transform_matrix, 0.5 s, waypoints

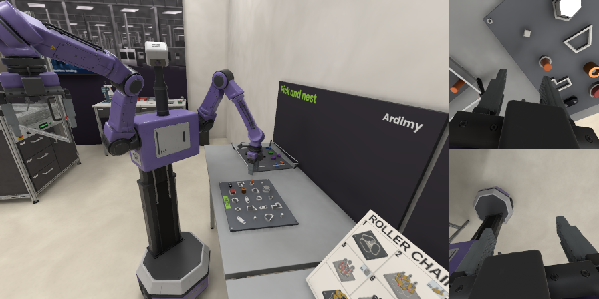R 350 -471 1369, 0 0 -100, 0 -100 0, 94. L 395 338 960, 0 -1 -100, 17 -99 1, 52. Base. Camera 996 -501 1515, -65 65 -39, 70 71 1
right matrix: 1.000 0.000 0.000 0.350 0.000 -1.000 0.000 -0.471 0.000 0.000 -1.000 1.369; gripper: 0.094
left matrix: 0.986 0.165 0.002 0.395 0.165 -0.986 -0.009 0.338 0.000 0.009 -1.000 0.960; gripper: 0.052
base: 0.000 0.000 0.000

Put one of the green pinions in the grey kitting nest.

right matrix: 1.000 -0.001 0.001 0.350 -0.001 -1.000 0.000 -0.472 0.001 0.000 -1.000 1.369
left matrix: 0.920 0.391 0.003 0.263 0.391 -0.920 -0.002 0.527 0.002 0.003 -1.000 0.959
